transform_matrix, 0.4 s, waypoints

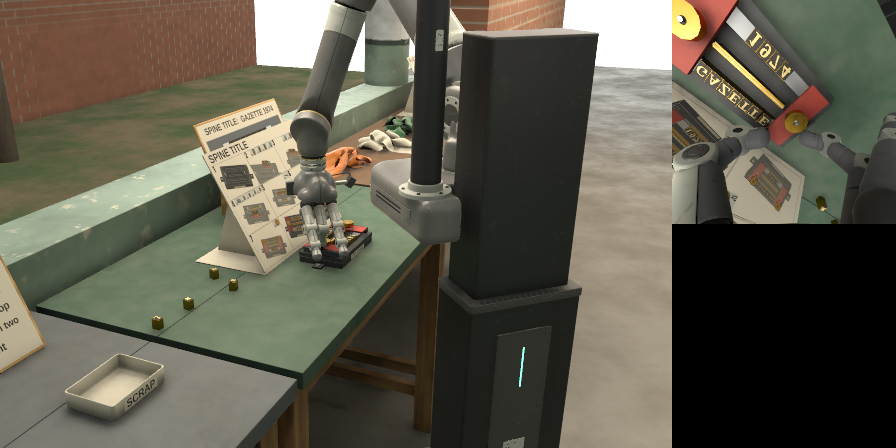R 377 217 848, -5 1 -100, -100 3 5, 35, tips 0 -29 158, 30 125 157, 0 29 160, -30 125 157. Base. Camera -1080 677 1462, 88 -31 -35, -33 -94 0
matrix: -0.030 -0.998 -0.051 0.377 -1.000 0.030 0.006 0.217 -0.004 0.051 -0.999 0.848; gripper: 0.035; thumb: 0.000 -0.029 0.158; index: 0.030 0.125 0.157; middle: 0.000 0.029 0.160; ring: -0.030 0.125 0.157
base: 0.000 0.000 0.000

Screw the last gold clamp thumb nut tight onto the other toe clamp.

matrix: 0.025 -0.998 -0.059 0.356 -1.000 -0.025 0.001 0.199 -0.002 0.059 -0.998 0.848; gripper: 0.032; index: 0.030 0.124 0.157; middle: 0.000 0.025 0.160; ring: -0.030 0.124 0.157
